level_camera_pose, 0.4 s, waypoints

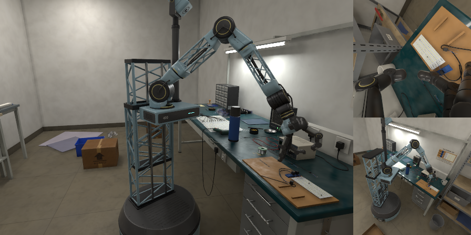R 612 381 859, 40 80 -44, -68 58 45, 24, tips 0 -25 158, 30 125 157, 0 23 160, -30 124 157. Base. Camera 548, 0 25 97, 100 0 0
R653595465540580456432558545024t500500500i500500500m500500500r500500500 B500500500

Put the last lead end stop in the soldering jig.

R636599456503595470435524572024
